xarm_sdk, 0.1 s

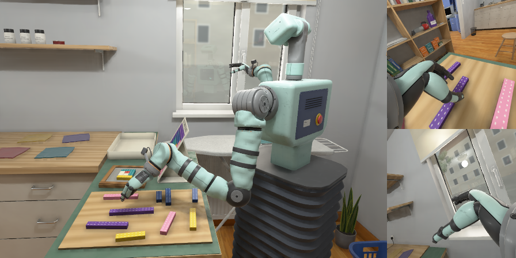R 515 -228 499, 74 64 -19, 66 -65 38, 81, tips 13 -10 103, 18 89 104, 3 90 105. L 267 582 74, 46 20 -87, 40 -92 0, 24, tips 13 -14 104, 13 -64 105, 5 -37 62. Base. Camera -496 944 551, 72 -64 -27, -66 -75 2
right.set_servo_cartesian([515.0, -228.0, 498.7, 117.0, -64.7, 106.1])
right.set_gripper_position(850)
right.move_thumb(12.6, -10.3, 103.3)
right.move_index(17.8, 89.0, 104.3)
right.move_middle(3.4, 89.6, 105.3)
left.set_servo_cartesian([267.4, 581.8, 73.9, -179.9, -29.9, 23.4])
left.set_gripper_position(250)
left.move_thumb(12.8, -13.9, 104.4)
left.move_index(12.9, -63.9, 105.3)
left.move_middle(5.1, -36.6, 62.0)
base.move(0.0, 0.0, 0.0)

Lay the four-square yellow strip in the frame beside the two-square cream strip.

right.set_servo_cartesian([514.9, -227.4, 498.8, 117.0, -64.7, 106.1])
left.set_servo_cartesian([221.8, 601.8, 70.1, -179.9, -29.8, 36.4])
left.set_gripper_position(271)
left.move_thumb(12.5, -12.8, 104.7)
left.move_index(12.6, -65.2, 105.5)
left.move_middle(5.1, -36.6, 62.1)
